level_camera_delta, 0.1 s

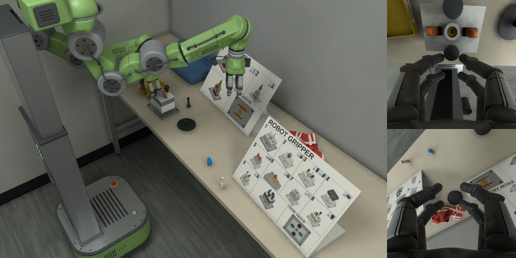R 149 803 1104, 0 100 0, 0 0 100, 30, tips 19 -23 147, 18 23 147, -18 22 146, -18 -23 147. L -207 995 1342, 0 100 0, 60 0 -80, 25, tips 19 20 146, 18 -20 147, -18 -20 146, -18 20 146. Base. Camera 1124, 0 68 74, 100 1 0

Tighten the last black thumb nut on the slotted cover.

R500500500500500500499t500500500i500500500m500500500r500500500 L493500494500500500493t500496499i500506498m500504499r500495499 B500500500
